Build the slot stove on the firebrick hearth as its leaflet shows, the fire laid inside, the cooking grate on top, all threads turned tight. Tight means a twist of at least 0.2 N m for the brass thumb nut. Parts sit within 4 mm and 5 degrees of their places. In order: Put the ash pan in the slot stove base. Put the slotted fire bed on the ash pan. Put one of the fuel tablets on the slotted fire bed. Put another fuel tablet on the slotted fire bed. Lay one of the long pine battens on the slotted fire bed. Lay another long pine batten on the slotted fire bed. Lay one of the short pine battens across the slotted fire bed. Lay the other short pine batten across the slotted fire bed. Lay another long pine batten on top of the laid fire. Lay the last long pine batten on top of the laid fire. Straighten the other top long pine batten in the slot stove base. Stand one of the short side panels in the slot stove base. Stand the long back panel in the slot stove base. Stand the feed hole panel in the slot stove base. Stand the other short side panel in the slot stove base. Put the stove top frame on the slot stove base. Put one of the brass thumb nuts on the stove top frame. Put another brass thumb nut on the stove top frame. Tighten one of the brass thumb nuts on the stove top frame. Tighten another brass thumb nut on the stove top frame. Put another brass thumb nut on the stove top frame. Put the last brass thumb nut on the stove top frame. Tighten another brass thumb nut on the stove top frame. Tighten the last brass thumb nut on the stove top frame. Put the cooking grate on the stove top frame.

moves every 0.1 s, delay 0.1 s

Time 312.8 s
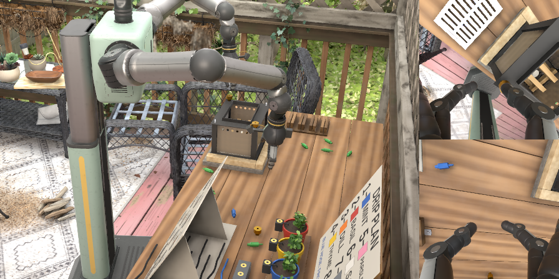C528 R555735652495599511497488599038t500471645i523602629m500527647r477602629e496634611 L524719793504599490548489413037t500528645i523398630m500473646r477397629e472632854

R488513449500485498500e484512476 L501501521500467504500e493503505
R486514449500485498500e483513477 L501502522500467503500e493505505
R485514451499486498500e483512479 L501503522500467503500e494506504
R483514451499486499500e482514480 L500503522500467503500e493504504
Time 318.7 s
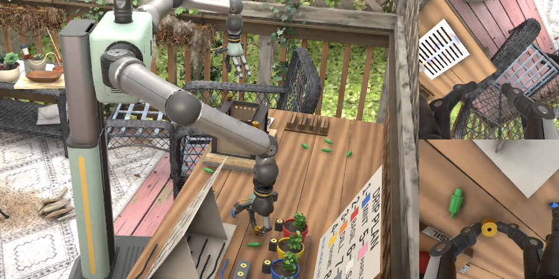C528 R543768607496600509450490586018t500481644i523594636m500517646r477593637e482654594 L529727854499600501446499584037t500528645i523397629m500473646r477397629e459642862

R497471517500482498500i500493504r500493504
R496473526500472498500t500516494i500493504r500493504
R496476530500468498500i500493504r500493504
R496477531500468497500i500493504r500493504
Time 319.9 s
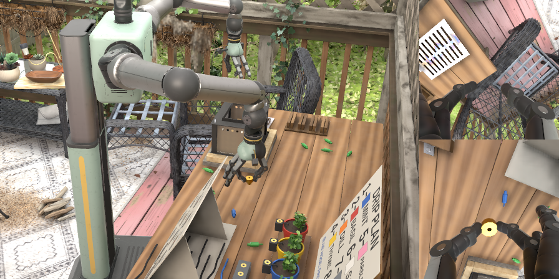C528 R535737638499600504402500480018t500481644i523579645m500517646r477578645e481637595 L529727855499600501446499584037t500528645i523397629m500473646r477397629e459642862

R481477520500468499500t500515495i500499500m500478491e498481504
R479478519500468499500e498479505
R477477519499468499500t500515494
R476478518499468499500t500514494m500479491
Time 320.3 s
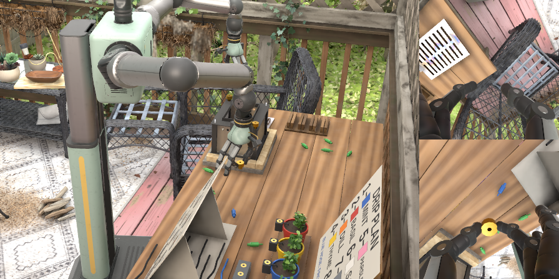C528 R527728647499600503423501436019t500481644i523578645m500517646r477578645e480630596 L529727855499600501446499584037t500528645i523397629m500473646r477397629e459642862

R476478517500468499500t500513495m500480492
R477477516500469499500t500512495m500481492
R477479515499471500500m500482493
R479482513499474500500e498485506
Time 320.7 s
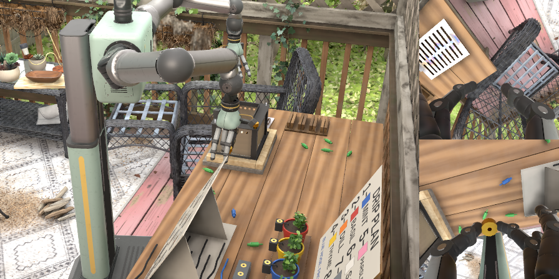C528 R516717656500600502467502406019t500481644i523577645m500518646r477578645e477623597 L529727855499600501446499584037t500528645i523397629m500473646r477397629e459642862

R484486510500480500500t500512496
R490491506500488500500
R494496502500494501500
hold
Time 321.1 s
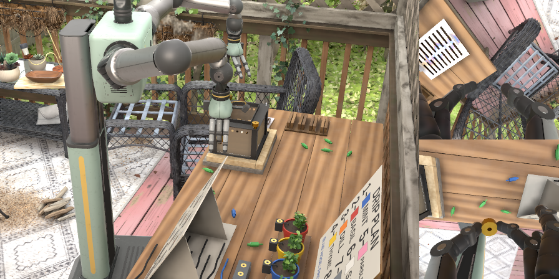C528 R510712660500600501493501400019t500481645i523577645m500517646r477578645e476619598 L529727855499600501446499584037t500528645i523397629m500473646r477397629e459642862

hold
Rt500511496m500483494
hold
hold
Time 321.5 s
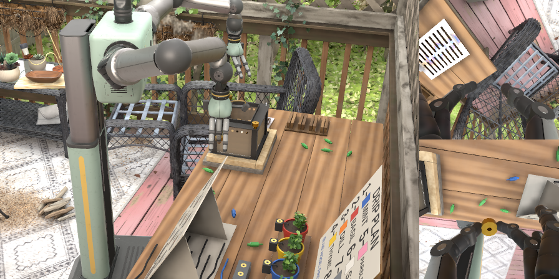C528 R510712660499600501494501400019t500481645i523577645m500518646r477578645e476619598 L529727855499600501446499584037t500528645i523397629m500473646r477397629e459642862

Rm500484494 B500500498
Rt500510496 B501500493
Rm500485494 B501501485
B502501477
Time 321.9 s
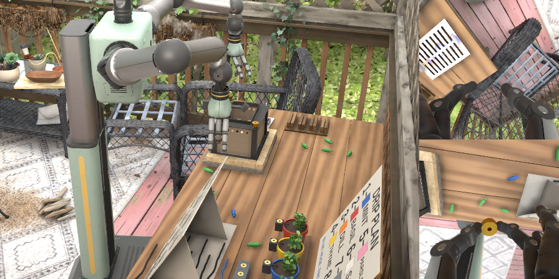C528 R510712659499600501493501400019t500481645i523577645m500518646r477578645e475619597 L530727854499600501446499584037t500528645i523397629m500473646r477397629e460642861

B502501470
B503501463
B504501456
B504501449
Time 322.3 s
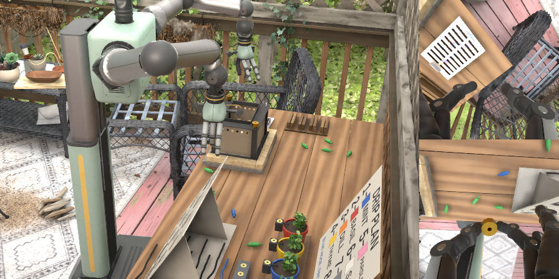C528 R505712651499600501484501401019t500481645i523577645m500518646r477578645e465619593 L542727843499600501454499589037t500528645i523397629m500473646r477397629e473642857

B504502443
B505502438
B506502432
B506502428
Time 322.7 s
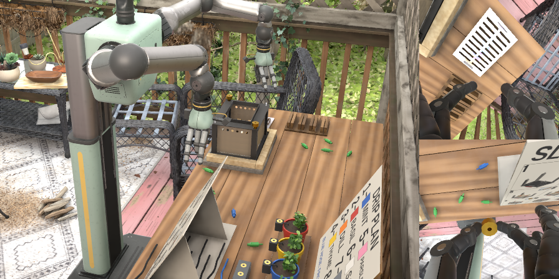C528 R492712635500600501465501406019t500481645i523577645m500518646r477578645e438619585 L566727816499600501472499596037t500528645i523397629m500473646r477397629e505642841

B506502425
B506502423
B506502419
B507502416
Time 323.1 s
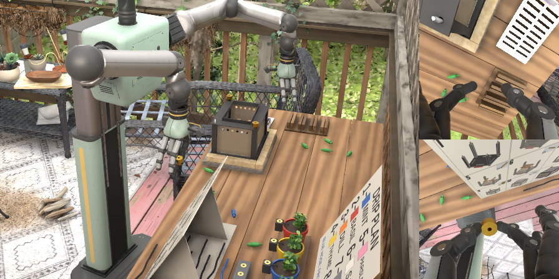C528 R473712620500600501444501417019t500481645i523577645m500518646r477578645e408619583 L586727779499600501495499600037t500528645i523397629m500473646r477397629e532642817

B507503416
B506503418
B506502418
B507502420
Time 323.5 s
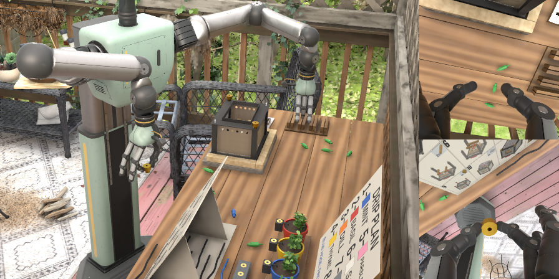C528 R451712609500600501427501431019t500481645i523577645m500518646r477578645e383619587 L597727739500600501518499598037t500528645i523397629m500473646r477397629e551642792

B507502421
B506502424
B505502428
B505502432
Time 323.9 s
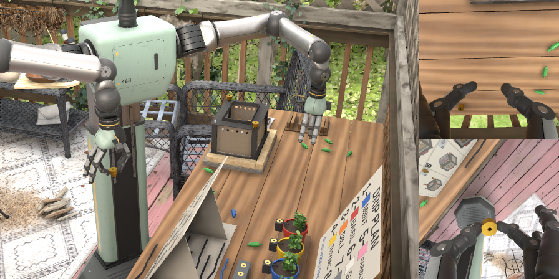C528 R426712604500600501413501450019t500481645i523578645m500518646r477578645e356619598 L599727696500600501540499592037t500528645i523397629m500473646r477397629e566642758

B505502437
B505502443
B504502449
B504501455
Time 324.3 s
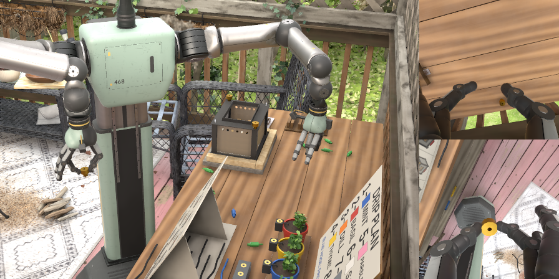C528 R406712604501600501405501468019t500481645i523578645m500518646r477578645e335619612 L593727662500600501557499582037t500528645i523397629m500473646r477397629e573642729

B503501462
B502501471
B502501478
B501500486
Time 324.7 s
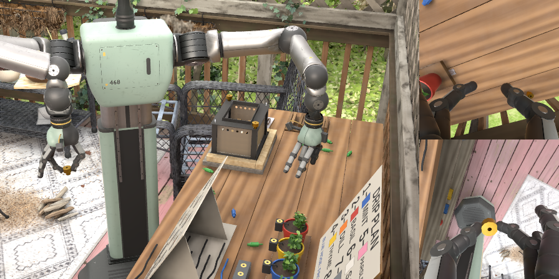C528 R393712606501600501402501479019t500481645i523578645m500518646r477578645e324619622 L585727641501600501566499575037t500528645i523397629m500473646r477397629e574642710

B500500493
hold
hold
R499499501
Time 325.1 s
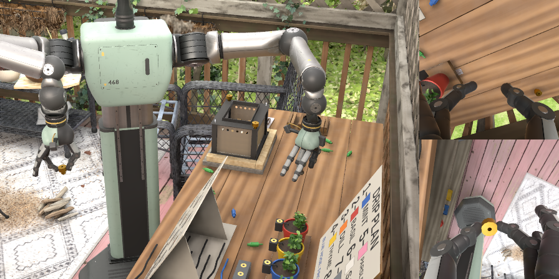C528 R390712607501600501402501482019t500481645i523578645m500518646r477578645e322619625 L584727637501600501568499573037t500528645i523397629m500473646r477397629e574642706

hold
hold
L511505504499495499500
L525512508498490499500
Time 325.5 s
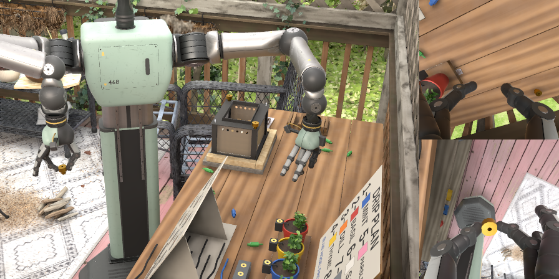C528 R390712607501600501402501482019t500481645i523578645m500518646r477578645e322619625 L585728637501600501566499575037t500528645i523397629m500473646r477397629e574642707

L536517512498487499500
L542520512498485498500
L544521513497484498500
L543521512497484498500
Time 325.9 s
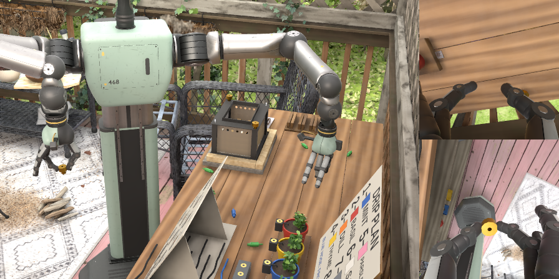C528 R391712607501600501402501482019t500481645i523578645m500518646r477578645e322619625 L601736641502600499551500586037t500528645i523397629m500473646r477397629e574645708

L544521513497483498500
L543520512496484498500
L544520513496484498500
L543521513496484498500
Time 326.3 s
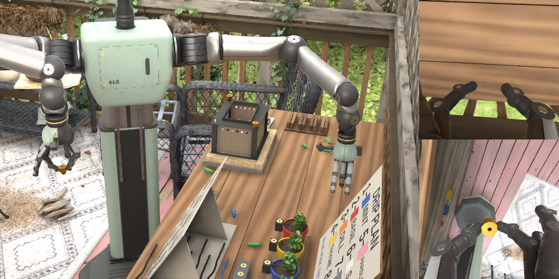C528 R390712607501600501402501482019t500481645i523578645m500518646r477578645e322619625 L620745646505600495528504596037t500528645i523397629m500473646r477397629e574649706

L537518510497485498500
L532515509497487499500
L523511506497491499500
L515507505498494499500
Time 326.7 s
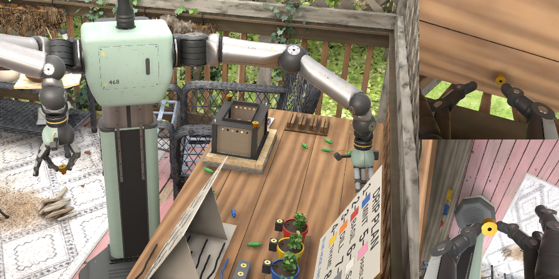C528 R391712607501600501402501482019t500481645i523578645m500518646r477578645e322619625 L636754651508599492508508599037t500528645i523397629m500473646r477397629e573654698

L508502503
hold
hold
hold
L498499501
